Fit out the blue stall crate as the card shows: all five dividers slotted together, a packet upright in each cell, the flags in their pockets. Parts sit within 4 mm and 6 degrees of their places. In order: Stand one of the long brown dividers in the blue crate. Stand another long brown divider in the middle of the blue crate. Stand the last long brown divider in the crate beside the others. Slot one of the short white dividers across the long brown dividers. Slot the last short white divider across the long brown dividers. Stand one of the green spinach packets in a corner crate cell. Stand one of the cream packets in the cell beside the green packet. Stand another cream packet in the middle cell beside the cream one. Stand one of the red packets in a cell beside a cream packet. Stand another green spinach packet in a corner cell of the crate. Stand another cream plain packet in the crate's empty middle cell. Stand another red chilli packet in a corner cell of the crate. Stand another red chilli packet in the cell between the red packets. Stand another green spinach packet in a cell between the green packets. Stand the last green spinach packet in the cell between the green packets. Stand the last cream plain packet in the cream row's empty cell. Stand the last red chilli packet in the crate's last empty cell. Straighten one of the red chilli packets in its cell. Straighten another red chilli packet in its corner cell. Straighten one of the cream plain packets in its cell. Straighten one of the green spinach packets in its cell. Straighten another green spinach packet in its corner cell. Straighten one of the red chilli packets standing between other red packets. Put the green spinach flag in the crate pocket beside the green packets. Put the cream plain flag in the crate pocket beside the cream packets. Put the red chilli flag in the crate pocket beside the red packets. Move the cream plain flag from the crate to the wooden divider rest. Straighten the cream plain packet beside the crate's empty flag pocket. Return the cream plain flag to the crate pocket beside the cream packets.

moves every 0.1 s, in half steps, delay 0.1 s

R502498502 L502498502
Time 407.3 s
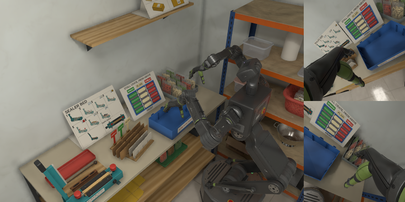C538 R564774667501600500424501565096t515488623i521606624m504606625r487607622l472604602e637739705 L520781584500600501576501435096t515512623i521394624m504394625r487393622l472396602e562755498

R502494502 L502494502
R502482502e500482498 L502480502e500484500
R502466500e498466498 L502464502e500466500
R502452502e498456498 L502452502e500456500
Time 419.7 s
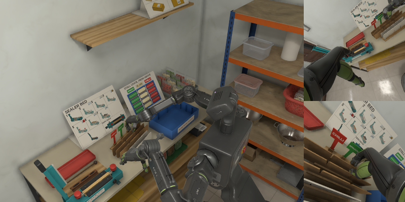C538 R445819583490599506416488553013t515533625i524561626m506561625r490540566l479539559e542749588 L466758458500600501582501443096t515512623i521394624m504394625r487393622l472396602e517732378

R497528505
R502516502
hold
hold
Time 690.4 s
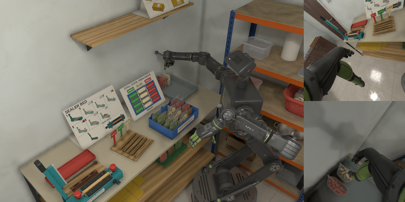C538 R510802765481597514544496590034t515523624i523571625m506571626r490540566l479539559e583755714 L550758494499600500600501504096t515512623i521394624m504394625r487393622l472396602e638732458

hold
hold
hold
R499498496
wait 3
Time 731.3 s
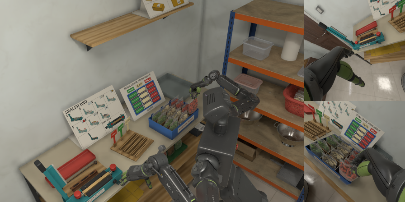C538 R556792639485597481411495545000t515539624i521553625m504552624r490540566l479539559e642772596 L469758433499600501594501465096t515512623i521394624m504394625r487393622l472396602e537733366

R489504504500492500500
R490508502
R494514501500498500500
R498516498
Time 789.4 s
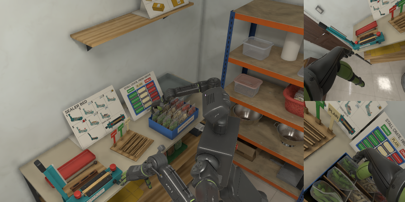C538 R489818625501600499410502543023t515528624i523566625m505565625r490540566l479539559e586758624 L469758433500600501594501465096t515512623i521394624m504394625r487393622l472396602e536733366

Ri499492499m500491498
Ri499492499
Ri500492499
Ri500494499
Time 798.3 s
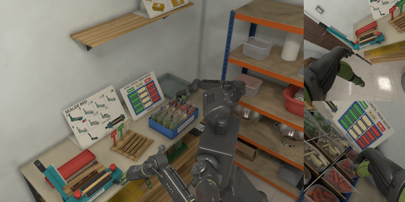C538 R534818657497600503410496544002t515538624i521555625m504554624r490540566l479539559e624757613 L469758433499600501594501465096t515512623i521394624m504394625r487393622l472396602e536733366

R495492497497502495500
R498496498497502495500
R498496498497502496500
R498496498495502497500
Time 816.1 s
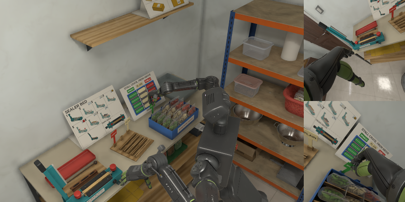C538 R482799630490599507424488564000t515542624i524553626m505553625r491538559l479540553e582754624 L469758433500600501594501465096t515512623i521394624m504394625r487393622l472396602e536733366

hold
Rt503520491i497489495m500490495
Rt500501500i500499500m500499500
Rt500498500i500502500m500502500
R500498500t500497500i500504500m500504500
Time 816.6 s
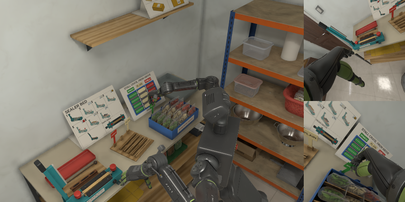C538 R482798630490599507424488564000t515540624i524554626m505554625r491538559l479540553e582754624 L469758433500600501594501465096t515512623i521394624m504394625r487393622l472396602e536733366

R500498500t500490500i501512500m500511500r500500502l500500502
Rt500489500i500512499m500511500
Rt500492500i499507500m501506500r500501505l500500504
Rt500497500r500501503
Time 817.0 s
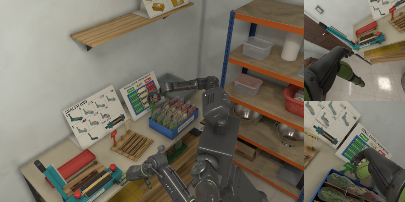C538 R482798630490599507424488564020t515530624i524565625m505565625r491538561l479540555e582754624 L469758433500600501594501465096t515512623i521394624m504394625r487393622l472396602e536733366

Rl500500503
Ri500499500r500501501
Rr500501501l500500502
Rr500500502
R498482498r499500502
R495454495r499501501l500499501e489482498
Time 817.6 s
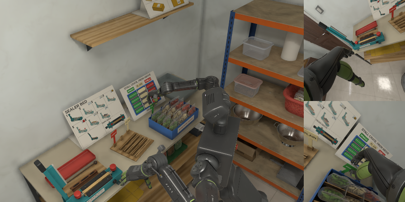C538 R482798630490599507424488564021t515528624i524565626m506565625r491539564l479540559e582754624 L469758433500600501594501465096t515512623i521394624m504394625r487393622l472396602e536733366

R473452479500498500500r500501501e471480498
R440476457500494500500e440488494
R417502444502492500500e414492487
R410514439502492500500e410496482
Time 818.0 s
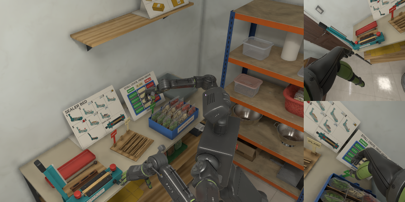C538 R475791625490599507423488562021t515529624i524565626m506565625r490540566l478539560e574751623 L469758433499600501594501465096t515512623i521394624m504394625r487393622l472396602e536733366

R412516439500490502500e414500477
R414516438500492502500e414504471
R416516442500492502500e415502465
R423516447500492502500
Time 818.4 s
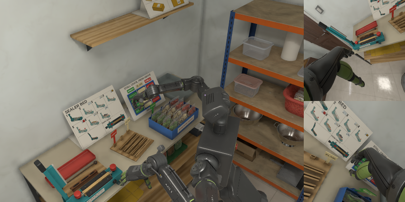C538 R455795612489599506419487557021t515529624i524565626m506565625r490540566l478539560e554751618 L469758433500600501594501465096t515512623i521394624m504394625r487393622l472396602e536733366

R435512454500494502500
R449512464500496502500
R469510478500496502500
R490504492
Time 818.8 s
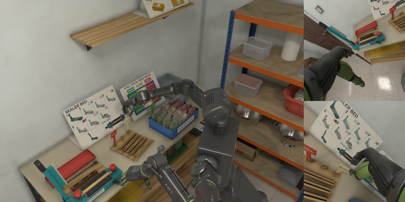C538 R440798602489599506416487553021t515529624i524565626m506565625r490540566l478539560e539752611 L469758433500600501594501465096t515512623i521394624m504394625r487393622l472396602e536734366

hold
hold
hold
hold
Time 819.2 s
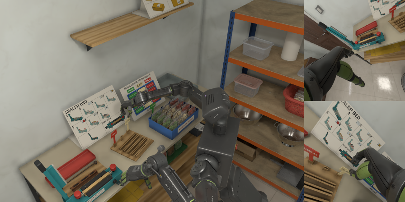C538 R438799600488599506416487552021t515529624i524565626m506565625r490540566l478539560e538753610 L469758433500600501594501465096t515512623i521394624m504394625r487393622l472396602e536734366

hold
hold
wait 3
R508520500500500502500
R510540498503500504500
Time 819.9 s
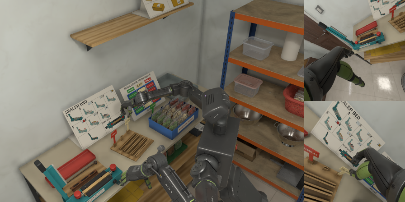C538 R438800600488599506416486552021t515529624i524565626m506565625r490540566l478539560e538753610 L469758433500600501594501465096t515512623i521394624m504394625r487393622l472396602e536734366

R508546498
R504538501500500502500
R504520501
hold
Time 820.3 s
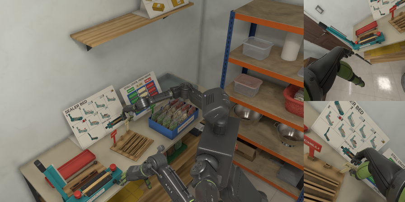C538 R439809600487599507416485552021t515529624i524565626m506565625r490540566l478539560e539757611 L469758433500600501594501465096t515512623i521394624m504394625r487393622l472396602e536734366

hold
R502498500
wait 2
Rt500505500i500494500m500495500
hold
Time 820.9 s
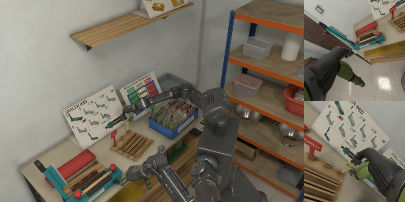C538 R439809600486599507416485552021t515529624i524565626m506565625r490540566l478539560e539758611 L469758433500600501594501465096t515512623i521394624m504394625r487393622l472396602e536734366

Ri500494500m500495500
Rt500504500i500494500m500495500
Rt500504500i500494500m500495500
Rt500504500i500493499m500495500
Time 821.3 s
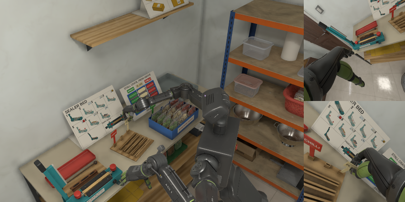C538 R439809600486599507416485552008t515534624i524556626m506558625r490540566l478539560e539758611 L469758433500600501594501465096t515512623i521394624m504394625r487393622l472396602e536734366

Rt500504500m500495500
Rt500504500i500498500m500495500
Rt501506498i499496499m500497499
Rt502521491i497488495m499491494r500500498l501501498
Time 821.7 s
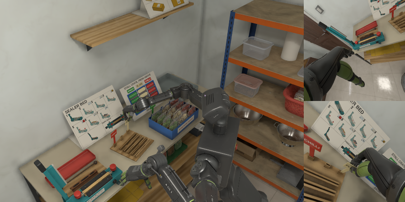C538 R439809600486599507416485552000t515538625i524553626m506553626r490540566l478539560e539758611 L469758433500600501594501465096t515512623i521394624m504394625r487393622l472396602e536734366

Rt504533482i495482491m499485490r500500497
Rt505536479i494480489m499483489l501500497
Rt506536480i494480490r500500497l500500497
Rr500498495
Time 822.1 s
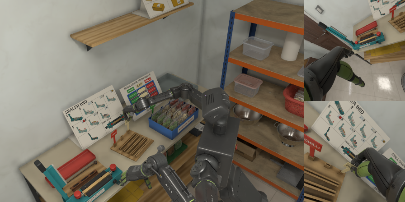C538 R439809600486599507416485552000t515540623i524551625m505552625r491540563l479539557e539758611 L469758433500600501594501465096t515512623i521394624m504394625r487393622l472396602e536734366

hold
hold
hold
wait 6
R502474502
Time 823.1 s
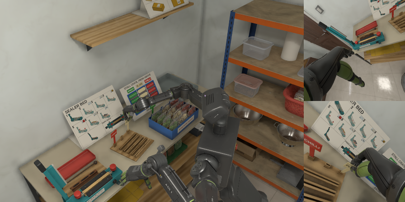C538 R439809600486599507416485552000t515540623i524551626m505552625r491538559l479540555e539758611 L469758433500600501594501465096t515512623i521394624m504394625r487393622l472396602e536734366

R505448503e502472502
R514428509500502500500e509462506
R527420521e523464514
R545424538500504500500e544468524
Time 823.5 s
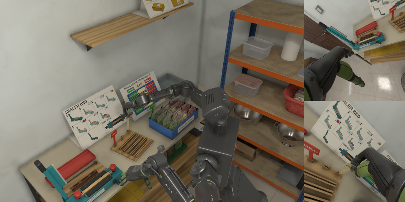C538 R440800601486599507416484552000t515540623i524551625m505552625r491538559l479540555e541753612 L469758433500600501594501465096t515512623i521394624m504394625r487393622l472396602e537733366

R560432551500504498500
R567434557498504498500
R567434557498506498500
R567436555500506498500
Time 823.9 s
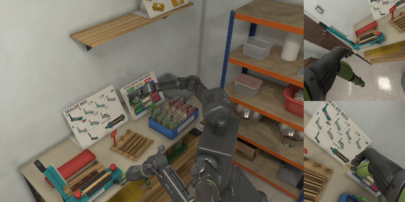C538 R452784611487599507418485555000t515540623i524551625m505552625r491538559l479540555e552747617 L469758433500600501594501465096t515512623i521394624m504394625r487393622l472396602e536733366

R566436554500506498500
R567436555
R567436557500504498500
R570444559500506498500e555486509
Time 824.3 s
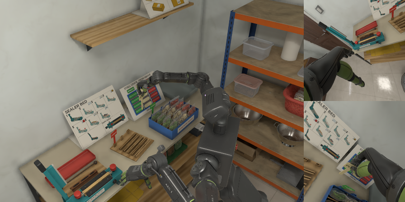C538 R466770623488599508420486558000t515540623i524551625m505552625r491538559l479540555e565744621 L469758433500600501594501465096t515512623i521394624m504394625r487393622l472396602e536733366

R572458561500506498500
R574482562500506498500
R572508561500506498500
R562544552500504498500
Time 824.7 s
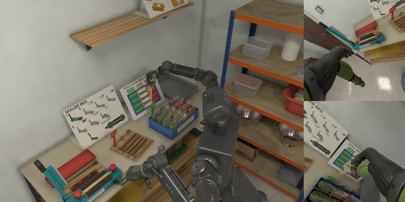C538 R482762636489599508422487562000t515540623i524551625m505552625r491538559l479540555e578744623 L469758433500600501594501465096t515512623i521394624m504394625r487393622l472396602e536733366

R550572545500504498500
R545578538
R540570533500504500500
R530558524
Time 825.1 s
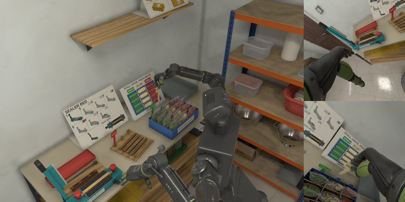C538 R494775647491599508424488564000t515540623i524551625m505552625r491538559l479540555e591750624 L469758433500600501594501465096t515512623i521394624m504394625r487393622l472396602e536733366

R522544518500502500500
R512524510
hold
hold
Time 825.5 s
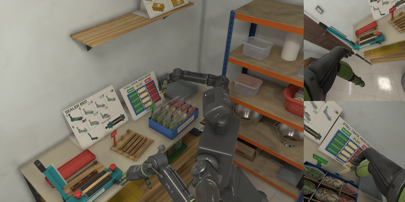C538 R500785651491599508425488565000t515540623i524551625m505552625r491538559l479540555e597753623 L469758433500600501594501465096t515512623i521394624m504394625r487393622l472396602e536733366

hold
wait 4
R498498498
hold
hold
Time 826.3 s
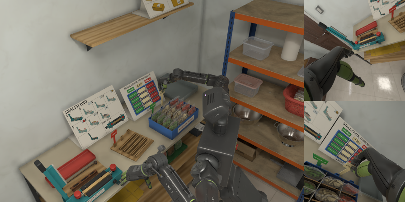C538 R499785651491599508425488565000t515540623i524551625m505552625r491538559l479540555e597753623 L469758433500600501594501465096t515512623i521394624m504394625r487393622l472396602e536733366

R500500498
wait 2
R500506500498498500500
R500512500496494501500
R500514500496494501500
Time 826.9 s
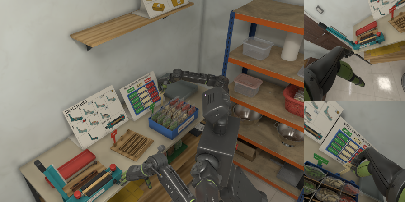C538 R499786651490599507424488564000t515540623i524551625m505552625r491538559l479540555e597753623 L469758433500600501594501465096t515512623i521394624m504394625r487393622l472396602e536733366

R500510500496496501500
R500504500
hold
hold
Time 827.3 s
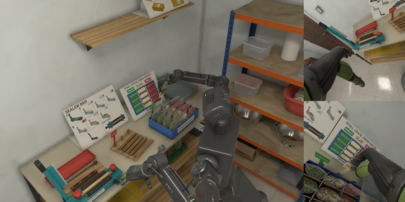C538 R499788651490599504423489563000t515540623i524551625m505552625r491538559l479540555e598754623 L469758433500600501594501465096t515512623i521394624m504394625r487393622l472396602e536733366

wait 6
R500500500
R500506500
R500512500
R500510500
R500506500
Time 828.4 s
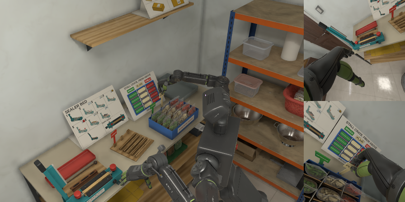C538 R499790651490599504423489563000t515540623i524551625m505552625r491538559l479540555e598754623 L469758433500600501594501465096t515512623i521394624m504394625r487393622l472396602e536733366

hold
hold
hold
R500516500
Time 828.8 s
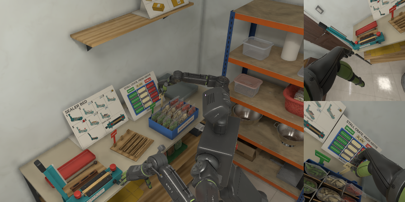C538 R499791651490599504423489563000t515540623i524551625m505552625r491538559l479540555e598754623 L469758433500600501594501465096t515512623i521394624m504394625r487393622l472396602e536733366

R502532500
R502534500
R500524498
R500512498
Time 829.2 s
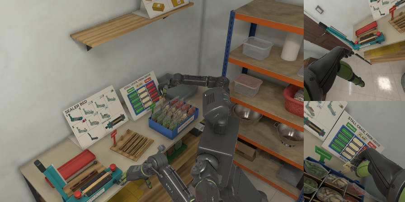C538 R499797651490599504423489563000t515540623i524551625m505552625r491538559l479540555e599755623 L469758433500600501594501465096t515512623i521394624m504394625r487393622l472396602e536733366

hold
hold
hold
Rt503519492i497490496m500491495
Rt499500500i500499500m500499500
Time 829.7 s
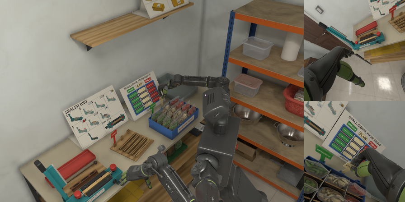C538 R499798651490599504423489563000t515540623i524551626m505552625r491538559l479540555e599755623 L469758433500600501594501465096t515512623i521394624m504394625r487393622l472396602e536733366

Rt500498500i500502500m500502500
Rt500496500i500504500m500504500
Rt500491500i500513500m500511500r500500502l500500501
Rt501490500i500514500m501511500r500501504l500500502
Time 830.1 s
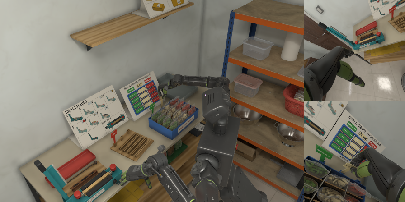C538 R499798651490599504423489563004t514536624i524555626m505555625r491538559l479540555e599755623 L469758433500600501594501465096t515512623i521394624m504394625r487393622l472396602e536733366

Rt501494500i500508499m501507500r500500503
Rr499502504l500500502
Ri500499500l500500502
Rr500501503
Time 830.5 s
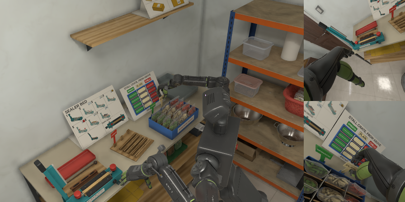C538 R499798651490599504423489563021t515528624i524565625m506564625r490539564l478540558e599755623 L469758433500600501594501465096t515512623i521394624m504394625r487393622l472396602e536733366

hold
R500496500r500500501
R498482498l501499501
R495458495
R481454477502498500500
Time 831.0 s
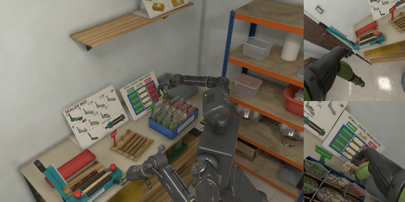C538 R499797651490599504423489563021t515528624i524565626m506564625r490540566l479539559e599755623 L469758433500600501594501465096t515512623i521394624m504394625r487393622l472396602e536733366

R455466452e464486503
R437484433500496500500e444484506
R430494427e438488505
R429502425502498500500e433492502
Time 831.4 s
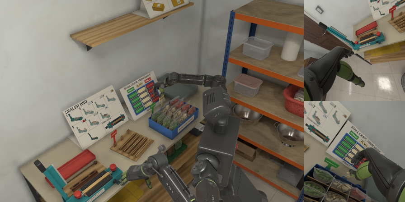C538 R490789642489599505422489561021t515528624i524565626m506564625r490540566l479539560e591752624 L469758433499600501594501465096t515512623i521394624m504394625r487393622l472396602e536733366

R429502425502496502500e424490498
R431502426e423490494
R431504426500498500500
R431508426500496500500
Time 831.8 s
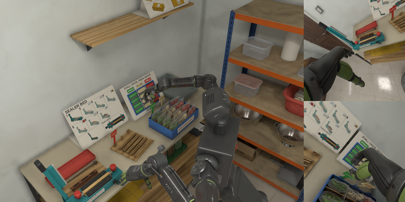C538 R474790626489599505420488559021t515528624i524565626m506564625r490540566l479539560e575750623 L469758433500600501594501465096t515512623i521394624m504394625r487393622l472396602e536733366

R431508426
R431506426500496502500
R431506426502496502500e420494470
R432508428e421490463
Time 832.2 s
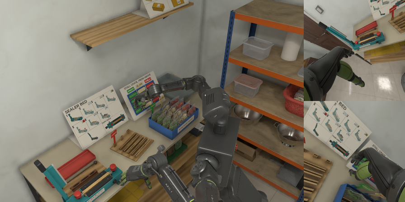C538 R459792609489599505419488557021t515528624i524565626m506564625r490540566l479539560e557750619 L469758433500600501594501465096t515512623i521394624m504394625r487393622l472396602e536733366

R432506428500498500500
R434508428500496500500
R433508426500496502500
R434506428502496502500
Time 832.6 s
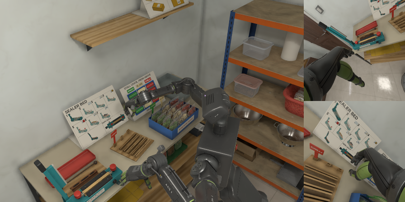C538 R443795594490599505418488555021t515528624i524565626m506564625r490540566l479539560e539749610 L469758433500600501594501465096t515512623i521394624m504394625r487393622l472396602e536734366

R434506428502496502500e432498437
R437508432
R442504439500498502500
R454506448500498502500
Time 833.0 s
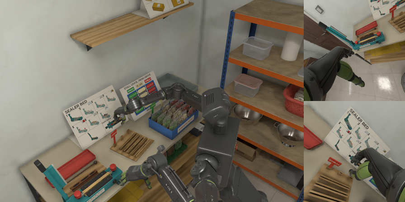C538 R428797578489599506416488553021t515528624i524565626m506564625r490540566l479539560e523749597 L469758433500600501594501465096t515512623i521394624m504394625r487393622l472396602e536733366

R465506458500498502500
R476506474
hold
R500498500
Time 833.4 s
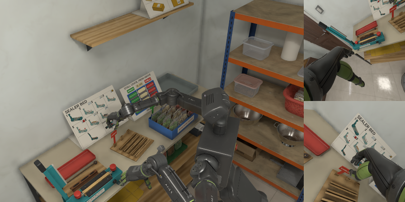C538 R419799568489599506416487552021t515528624i524565626m506564625r490540566l479539560e515752586 L469758433500600501594501465096t515512623i521394624m504394625r487393622l472396602e536733366

hold
hold
hold
hold
R504498501
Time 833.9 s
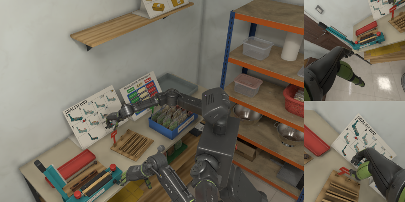C538 R419799568489599506416487552021t515528624i524565626m506564625r490540566l479539560e515752586 L469758433500600501594501465096t515512623i521394624m504394625r487393622l472396602e536733366

R506510501500500502500
R508532500503500504500
R508546500503500505500
R506544501e503518504
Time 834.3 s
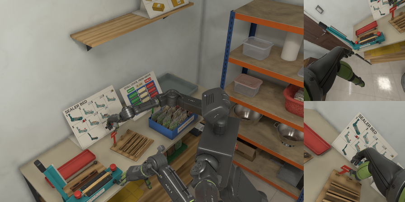C538 R419803568487599508416485552021t515528624i524565626m506564625r490540566l479539560e516754586 L469758433500600501594501465096t515512623i521394624m504394625r487393622l472396602e536733366

R504530501
hold
hold
hold
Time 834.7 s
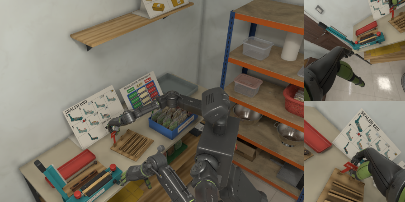C538 R420809568486599508416484552021t515528624i524565626m506564625r490540566l479539560e516756587 L469758433500600501594501465096t515512623i521394624m504394625r487393622l472396602e536733366

hold
R503498504
hold
R502498502
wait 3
R505498503
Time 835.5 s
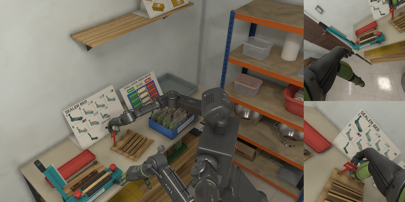C538 R420809568486599508416484552021t515528624i524565626m506564625r490540566l479539560e516756587 L469758433500600501594501465096t515512623i521394624m504394625r487393622l472396602e536733366

hold
hold
hold
Rt500504501i500495500m500496501
hold
